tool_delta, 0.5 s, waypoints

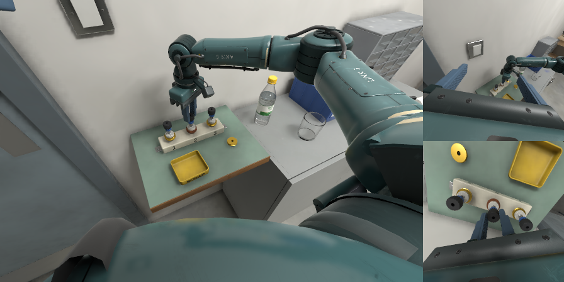R -71 402 463, -2 100 1, -52 0 -86, 26. L -266 36 242, 29 33 90, 94 10 -34, 110. Base. Head -27 49. Camera 512, 0 75 66, 100 0 0

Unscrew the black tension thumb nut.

R500501500501501498515 L500500499 B500500500
